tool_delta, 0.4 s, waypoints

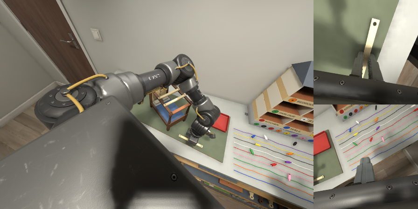R 538 436 -1, 37 82 44, 76 1 -65, 0. L 215 707 246, 0 100 0, -47 0 -88, 13. Base. Head 46 53. Camera 1532, 0 80 60, 100 0 0

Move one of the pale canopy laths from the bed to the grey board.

R500500500500500500501 L500500501500500500517 B500500500
